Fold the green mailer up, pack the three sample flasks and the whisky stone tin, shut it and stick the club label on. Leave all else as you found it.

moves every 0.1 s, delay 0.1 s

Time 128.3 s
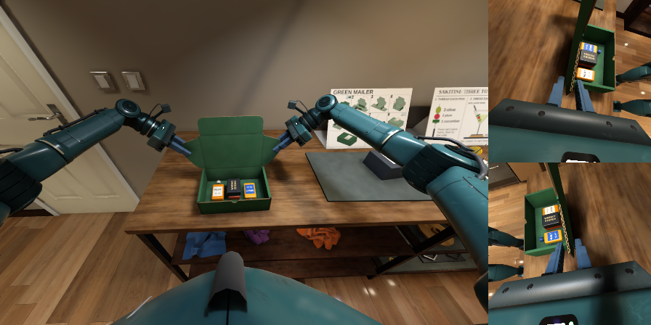C542 R529594374430571495493500600022e594556306 L451593368570571506508500400022e399554292

hold
hold
hold
hold
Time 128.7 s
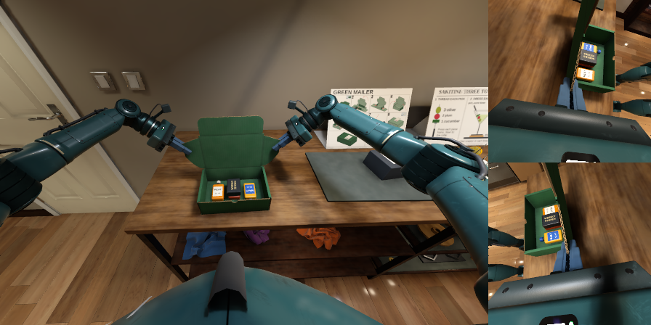C542 R529594374430571495493500600003e594556306 L451593368570571505508500400003e398554292

hold
R500500499500504500500 L500500499500496500500
R499500496499512500500 L501500496499488500500
R499500494499517500500e526498484 L502500494499482500500
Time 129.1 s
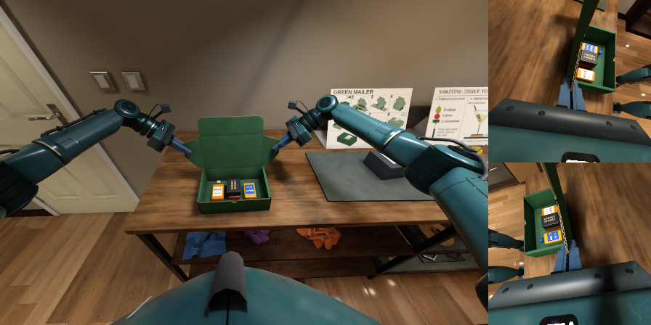C542 R529594373429571500501501600002e598556304 L451593368570571511516500401002e395554289

R499500493499518500500 L502500493499481500500
R498500493499519500500 L503500494499482500500
R498500494499519500500 L503500494499482500500
R497501494499519500500 L504500494500481500500
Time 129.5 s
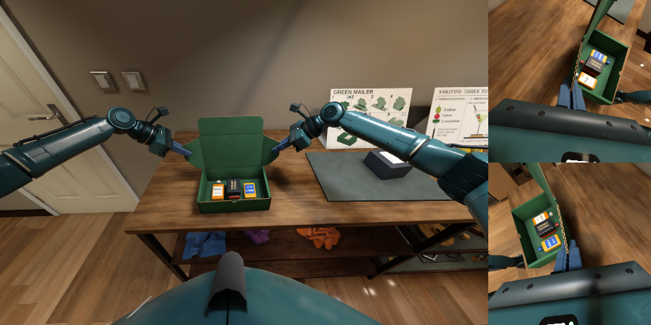C542 R528594370432571518526501596002e606555299 L452593365565571528540499408002e388553282

R497501494500519499500 L504500494500481500500e488488488
R497501493500519499500 L504500494500481500500
R497501493500519499500 L505500494500481500500
R496502494500519499500 L505501494500481500500
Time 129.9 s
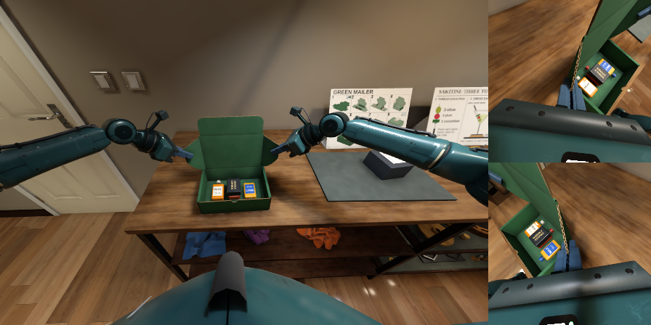C542 R527593367440570538553500585002e612552294 L453593362553571546565500424002e382549276

R496502494500518500500 L506501494500482500500
R495502495499518500500 L506501495500482500500
R495502495499519500500 L507501496500482500500
R495502495500519500500 L507501496501482500500
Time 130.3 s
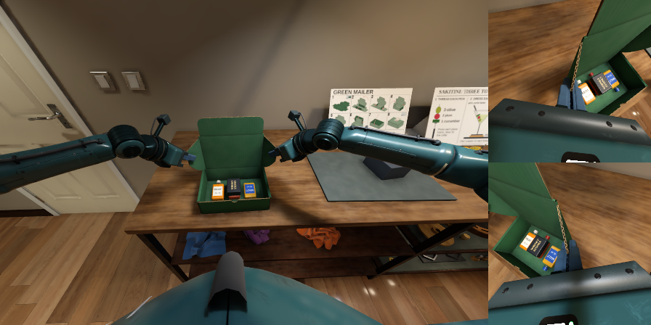C542 R525593365453569554575499567002e613551293 L456593360538570561584501446002e381547275

R494503495500519500500e490505509 L507501496501482500500
R494503496501519500500e488505511 L507501496501482499500
R494503496501518501500 L508501497502482499500
R494503496502518501500 L508501497503482499500
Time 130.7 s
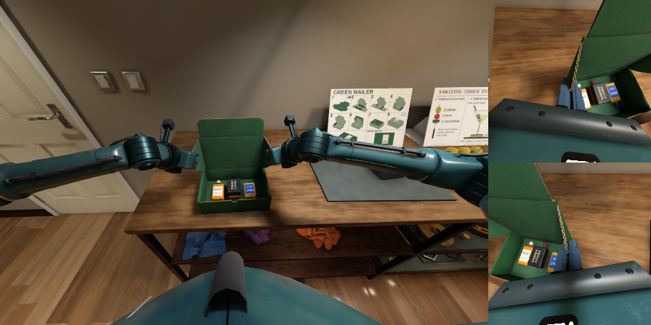C542 R522594362470567568591498542002e609553296 L458593358520568571596502472002e384550278

R494503495502518502500 L508501497503482499500
R494504495503518502500 L508502496504482498500
R493505495505518502500 L508503496506483498500
R494506494507516503500 L507504495508485498500e519513513
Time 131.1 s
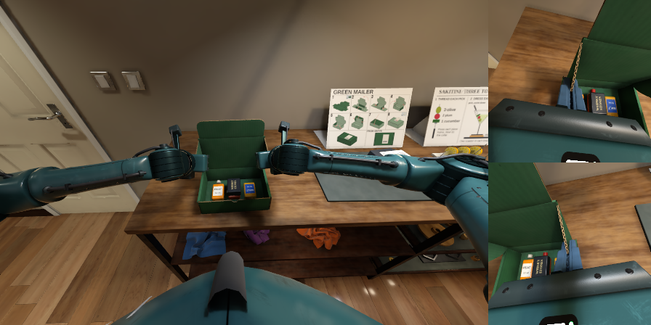C542 R520594360488562578599499515002e601558301 L462594356499562578600501500002e391556285

R495508493509513503500 L506506494510487498500e517513510
R497510491512510503500 L505508492512490499500
R498512489514506502500 L504510490515494499500
R500514489516502501500e497517495 L502511489517498500500
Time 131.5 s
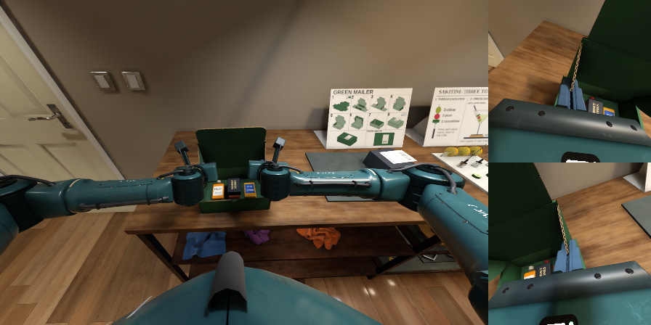C542 R518597357501547588600503497002e593566304 L464597353485547587598497518002e399562289

R501515489517499501500e500516493 L501512489517501502500
R502516490517498499500e501516492 L501513490517503502500
R502516491517497498500e500516492 L500514491517504503500
R503517492517496498500e499515492 L500514492517504504500
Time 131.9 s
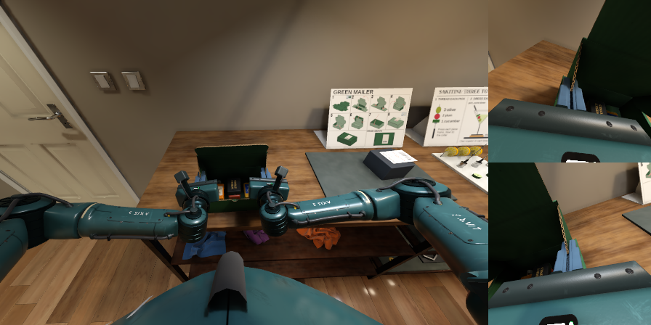C542 R518602352499520598600505500002e592573301 L464602348486520597599495515002e400571287

R503517494517496497500e498514493 L499515493517504504500
R502514495513497497500 L500511494513504504500
L500506497
hold
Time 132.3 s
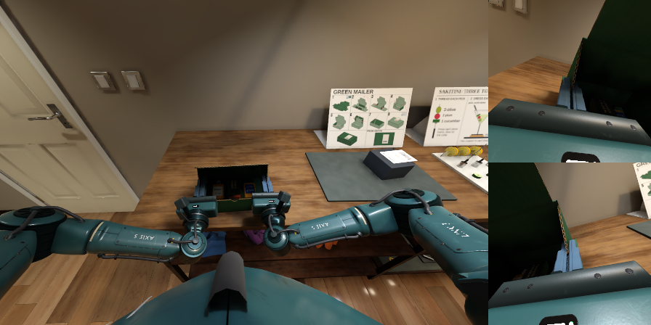C542 R519607349493497600600502507002e592579298 L463607346490497600600499510002e401577284

hold
L501501500499501500512
hold
hold
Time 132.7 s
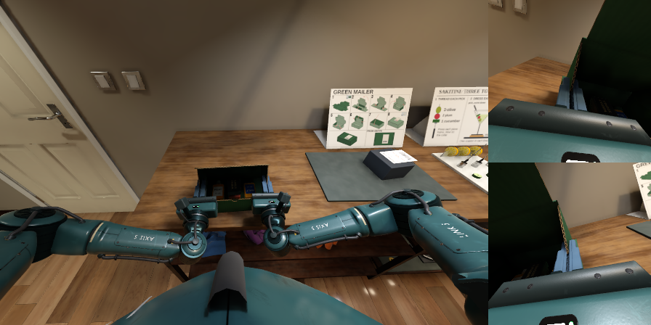C542 R519607349494497600600502506002e592579298 L464607346491498600600499509008e401577284

hold
L499501489
L500501467e497506493
L496498462498503503511e488498491
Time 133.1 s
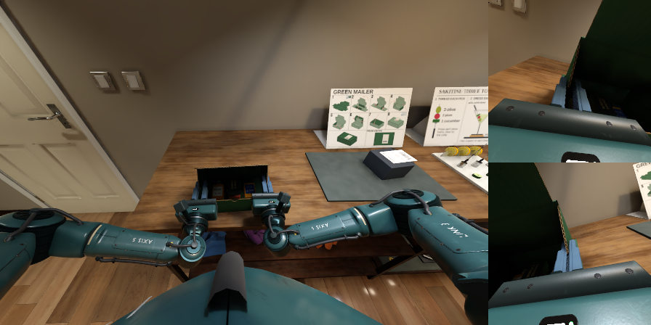C542 R519607349494497600600502507002e592579298 L464607342491499600600499509014e401578283

L487492477494507507500e473481488
R500503500 L479488493490510510520e464466485
L478487501489510510500e462460482
L480487505489510510536e467459480
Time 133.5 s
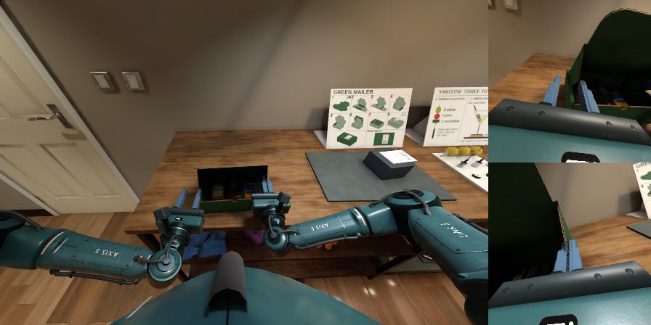C542 R519607349494497600600502507002e592579298 L458604333502509600599510497036e391570278

L484487507489511511500
L487486509488511511500
L489486510488510510500
L491486510488510510500
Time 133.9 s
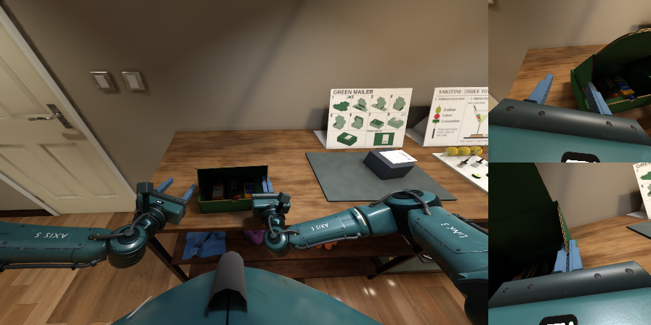C542 R519608349494497600600502507002e592579298 L451598336515528595595523478067e378553269

L493486510488511510500
L494486510489511510500
L494487510489510510500
L495487510488510510500e499474496
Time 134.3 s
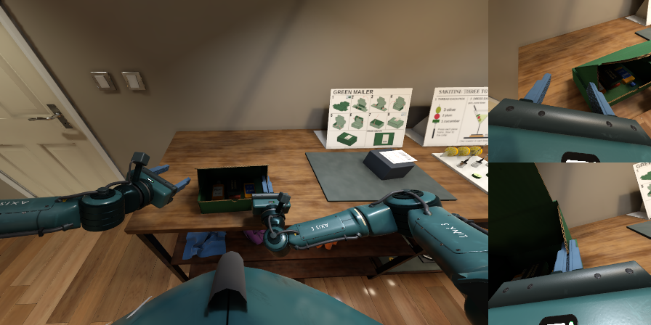C542 R519608349494497600600502507002e592579298 L448591340524547585586531459069e373540262

L497486509488511510500e502478499
L500487507488511510500e505478504
L502487505488510510500e509477509
L504487504488510511500e511477512
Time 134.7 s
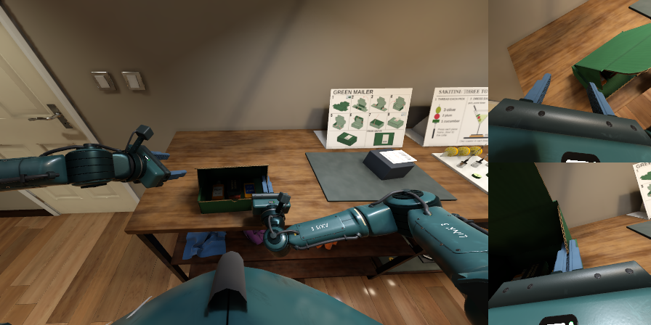C542 R519608349494497600600502506002e592579298 L448585344528564571573534440069e374530261

L507488503488511511500e513478515
L509488502488511510500e515478516
L511488500488510510500e517479517
L513488499488510510500e521480519
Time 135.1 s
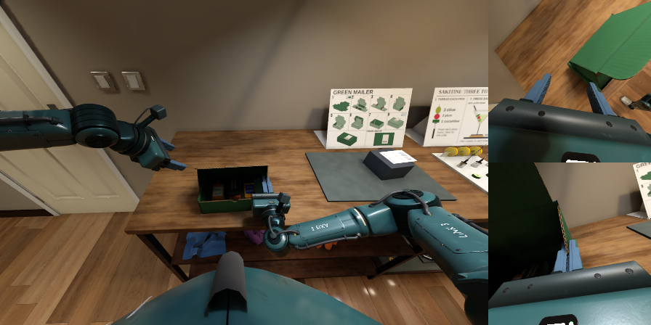C542 R519608349494497600600502507002e592579298 L451579345527580554556532424069e380520267

L515488499488511510500e523481520
L516488499488511510500
L518490499488510510500
L521491500489510510500
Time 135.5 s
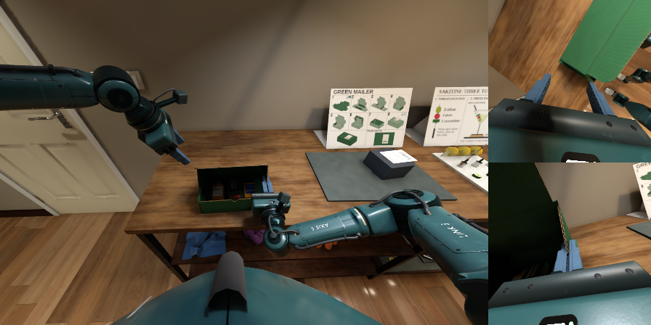C542 R519607349494497600600502507002e592579298 L458574345521592534539524411069e389511276

L525492500489511510500
L532495500488511510500
L541499501489510509500e551494530
L546501502490509509500e557497528
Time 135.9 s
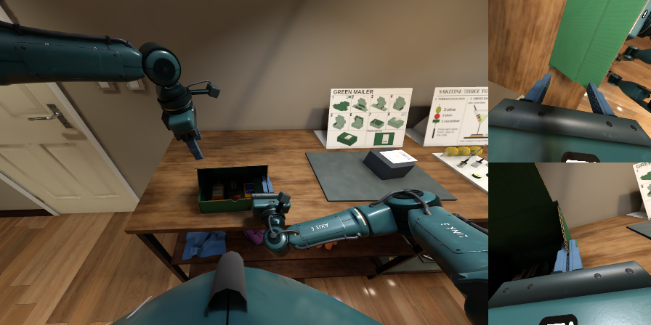C542 R519607349494497600600502506002e592579298 L471571345511598514520512403069e405508288

L546502502490509509500e559502525
L536503501492507507500e547505517
L519502501497504503500
L506501501
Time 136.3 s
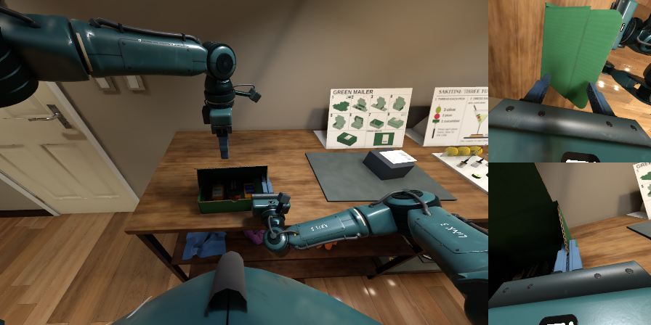C542 R519608349493497600600502507002e591579298 L488572345500600500508500400069e429508298

L500500501500500500500
hold
hold
L501517494500499500500
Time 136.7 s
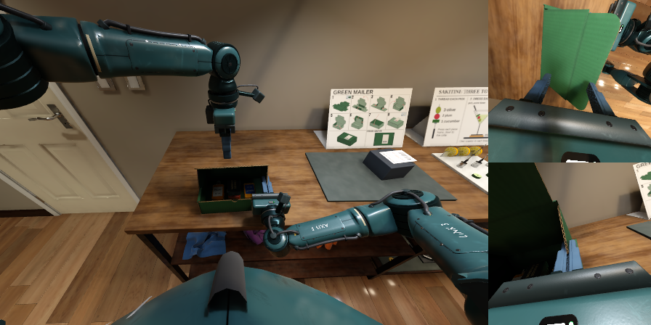C542 R519608349493497600600502507002e592579298 L489572346500600500508500400069e431509299

L502534488
L501533488500499500500e496509503
L500524491501499500500e497504501
L500523495503500500500e496503500
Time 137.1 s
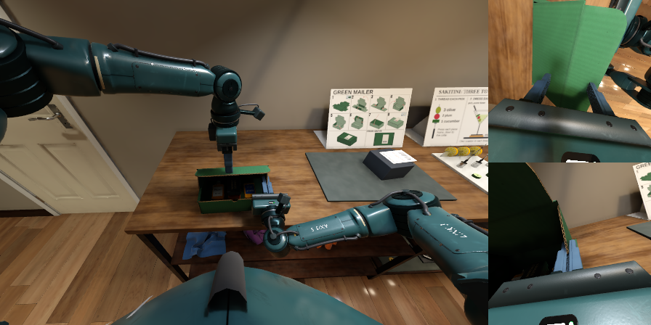C542 R519608349493496600600502507002e592580298 L489583341500600500509500400070e430512300

L500524499506500500500
L499522504508500501500
L499520509510500501500
L499518514510500501500
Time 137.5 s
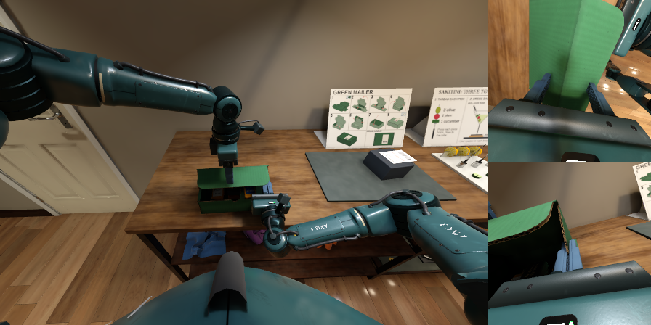C542 R519608350494496600600502507002e591580298 L489591341499600508509508401070e429513301

L498515518510500501500
L498510522510500501500
L498505520509500501500e506498500
L500499505501500500500e502497499
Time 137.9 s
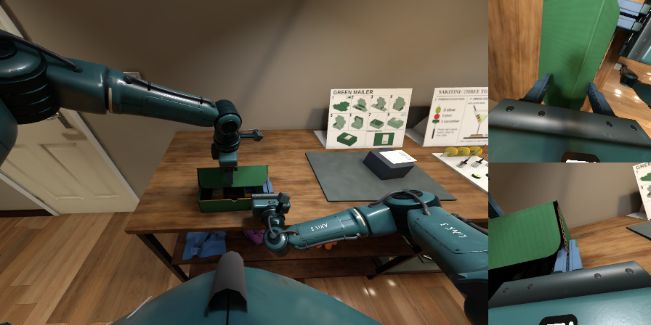C542 R519608350494497600600501506002e592579298 L489597348498598521509521403070e430514302

R500503500498500500512 L502493488491500499500e497499499
L502489485487499498500
R501502496 L501489489487499499500
R504500478499499500500 L501493494492500499500
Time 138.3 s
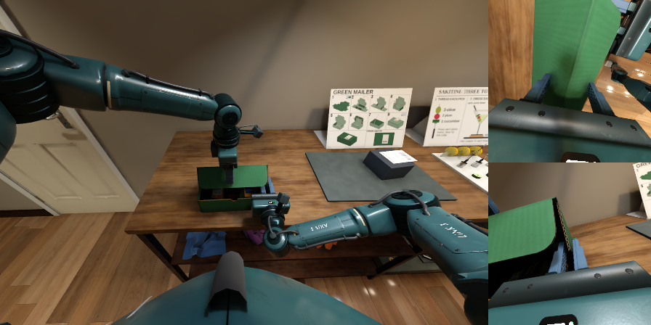C542 R519608349494498600600501506014e591579298 L489594343499600509509509401070e430514301

R510499461498498499500e514502490
R522497466492498498500e527490488 L500499499499500500500
R533494481486499498500e539477486
R536493493482499499500e543469483
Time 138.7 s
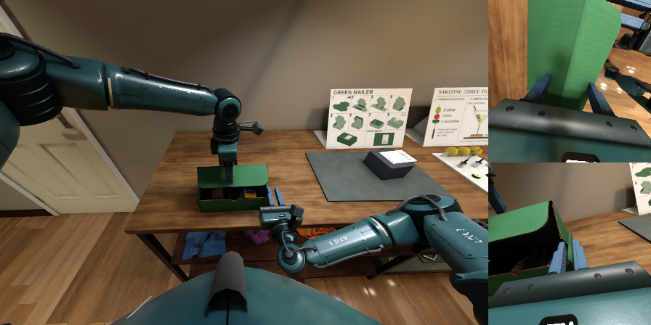C542 R526608336491508599600500509014e598579294 L489593342500600503509503400070e430515302

R532493500482499500486e540465483 L500501501
R524494507482498501500
R515496513482497502500 L500501501500500500500
R507497517482497503500 L500503500494500499500
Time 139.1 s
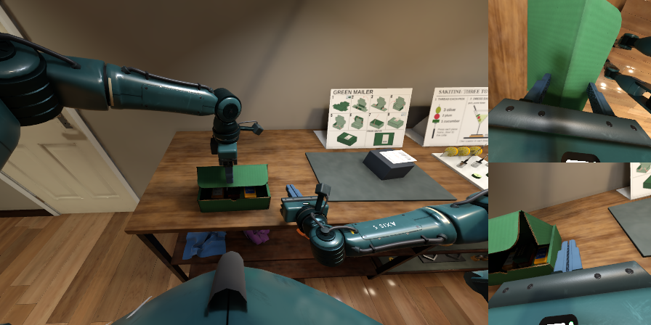C542 R539605337489535593599503511000e615564287 L489593342500600503509503400070e430515302

R502498519482496504500 L500506499489500499500
R499499520482495505500 L500508498494500500500
R498499521482495505500 L500510496502500501500
R497499521482496505500 L500511495507500501500
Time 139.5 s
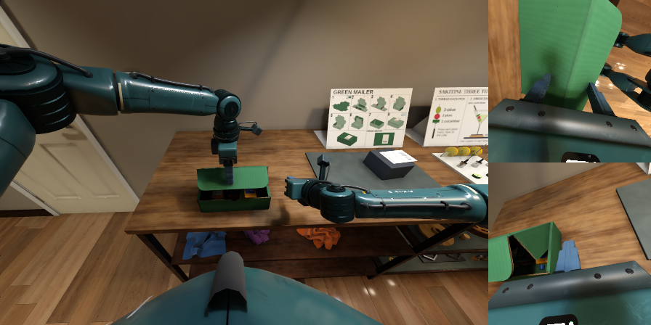C542 R539604345480557580598512515000e620554284 L489595342500600494509494401070e431519303

R496499521482496505500e496479509 L500511495508500500500
R495500521482495505500 L500510495508500500500e499491497
R495501522482495505500 L500509495508500501500
R493502522482495505500 L501506496
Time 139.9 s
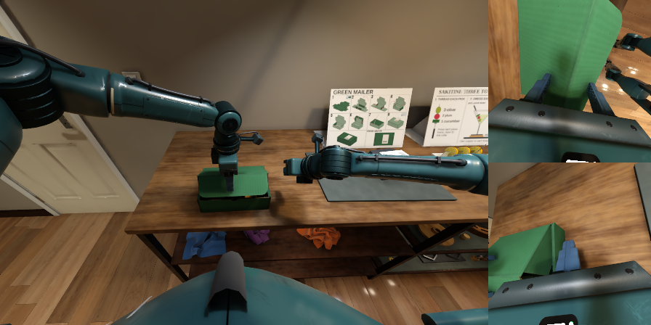C542 R537604355471574560596524517000e619545288 L489599339499600507509507401070e430516302

R491503523482495505500 L501503498501500500500
R489504525482495505500 L500501500
R487505526482495505500
R484507527482495505500
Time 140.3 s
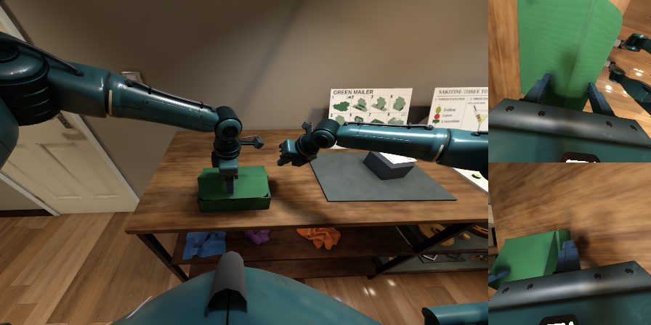C542 R534605366462585536592535516000e611541296 L490600339499600510509510401070e430515302

R480508528482496505500
R475510525484496505500
R471512521486496504500
R464513514488497503500
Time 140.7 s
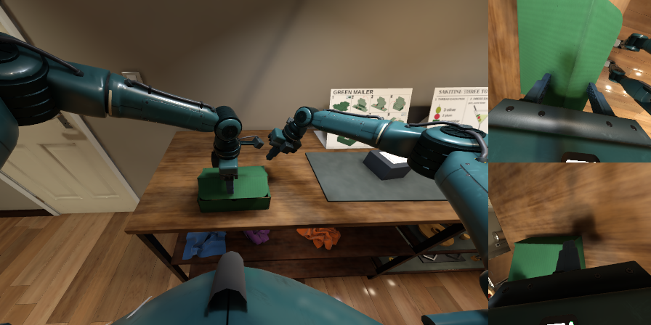C542 R524609378454588511589545512000e592547308 L489600339499600509509509401070e430515302

R455514505491498503500
R452515499494499502500
R454515496495499501500
R463513494
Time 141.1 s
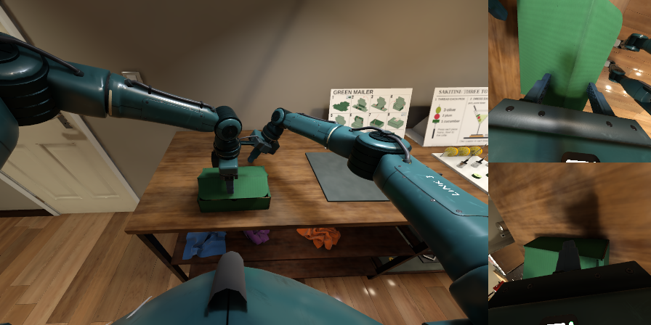C542 R504615379450587497586550509000e568554315 L490600339499600509509509401070e430515302

R474511494499500500500e481502499
R486508496
R494504498
hold
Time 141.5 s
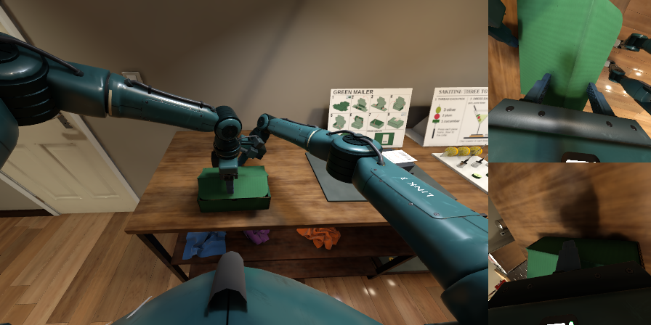C542 R494619377450587495586550508000e557556315 L490600339499600509509509401070e430515302

hold
hold
R500500500 L500502501501500500500
R501500498500501500500 L499506504507501500500
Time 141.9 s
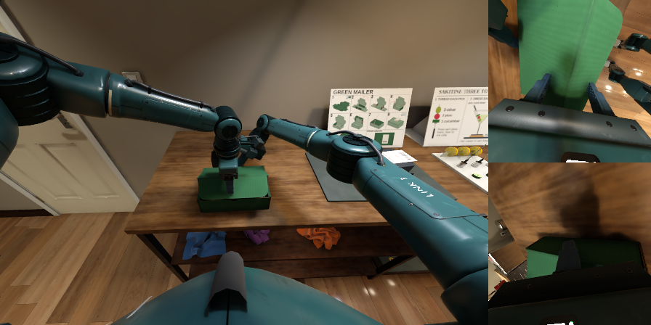C542 R494619377450587495586550508000e557556315 L489600339499600510509510401070e430515302

R503501495500502500500 L498510509512503501500
R504501494500502500500 L498510513
R503500495500502500500 L499509515499501500500
R501500496 L499509516493500499500
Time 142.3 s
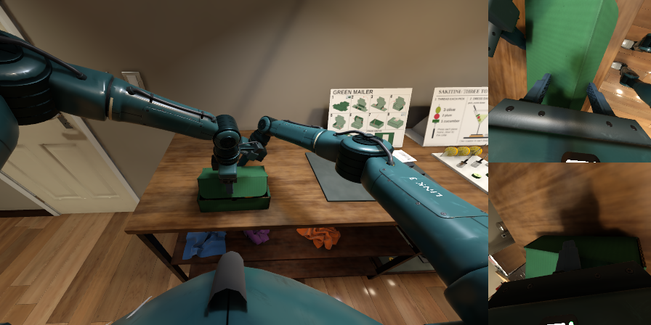C542 R495619375450587497586550506000e562556315 L489603343498598520506520402070e430515302

L499508514493500499500
L499508506501500500500
L500510499510500501500
L500511494516500501500
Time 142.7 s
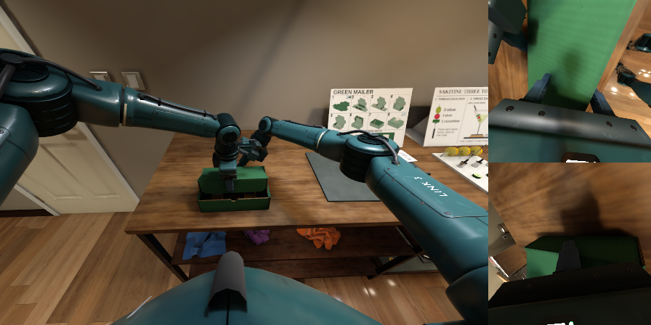C542 R495619375450587498586550505000e564555315 L489607346499599516506516402070e431520304

L500509491515500501500e501493498
L501505487505501500500
L501502485494501499500
L501504488485500499500
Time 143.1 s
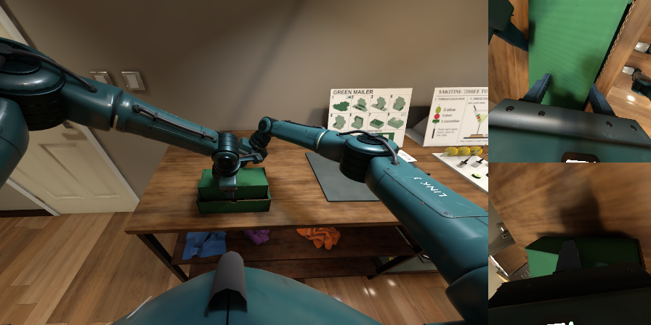C542 R495620374450587497587550505000e564555315 L489609342498595530506530405071e431517303

L501508492481500499500
L501509496479500499500
L500510498478500499500
L500512498478500499500
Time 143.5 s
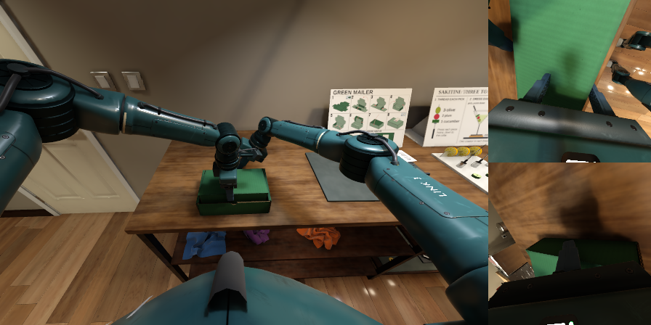C542 R495619374450587497587550505000e564556315 L489611340499600506506506400071e430523305

L500512498479500499500
L500511499485500499500
L500505500492500499500
L500502499497500499500
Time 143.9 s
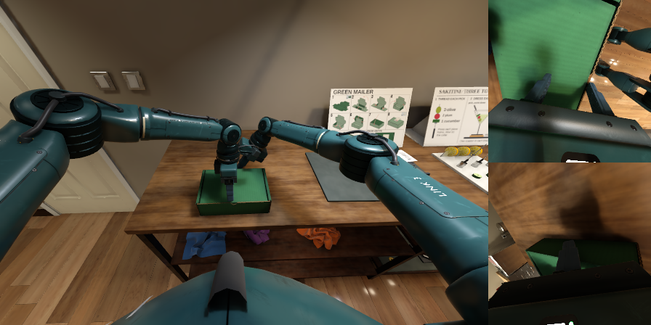C542 R495620374450587497587550505000e564555315 L489613339500599484506484401069e433532306

hold
hold
R510484506 L497487500499498500460e497490498
R521468510500499499526 L493472500500495500460e490480495
